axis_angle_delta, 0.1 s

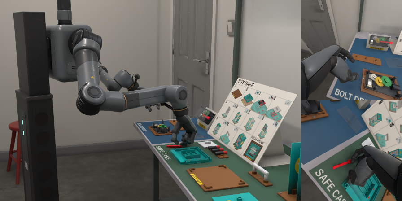R 339 -492 15, -41 -8 -91, 91 -3 -41, 11, tips 17 27 108, 26 64 108, 6 44 75, -13 40 66. L 450 -128 88, 9 -56 -82, -97 -25 7, 21, tips 17 -20 124, 26 -72 125, 6 -44 74, -13 -40 66. Base. Camera -514 -1567 508, 54 82 -21, 84 -55 0

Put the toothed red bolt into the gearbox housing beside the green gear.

right position: 0.1 0.4 -0.2; rotation: 0.25 0.96 0.09 0.3; gripper: 1.3; thumb: 0.0 -0.1 -0.1; index: 0.0 0.4 0.2; middle: 0.0 0.0 0.0; ring: 0.0 0.0 0.0
left position: 0.0 0.0 0.0; gripper: 2.1; thumb: 0.0 0.0 0.0; index: 0.0 0.0 0.0; middle: 0.0 0.0 -0.1; ring: 0.0 -0.1 -0.1
base: 0.0 0.0 0.0
